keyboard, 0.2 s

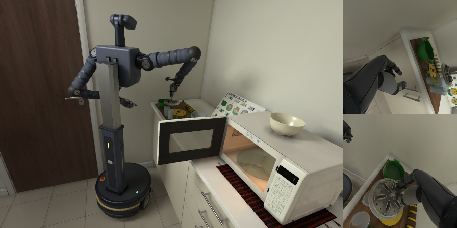R 40 513 1529, -1 100 0, -33 0 94, 2, tips 14 38 124, 23 53 126, 6 56 125, -10 43 56, -22 42 51. L -301 640 1564, 91 18 -37, -22 -53 -82, 10, tips 15 -30 124, 15 -64 125, 6 -44 74, -10 -40 66, -22 -39 59. Base. Camera 701, 3 41 91, 100 -6 0

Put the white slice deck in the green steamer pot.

R> a16 f6 w40 x2
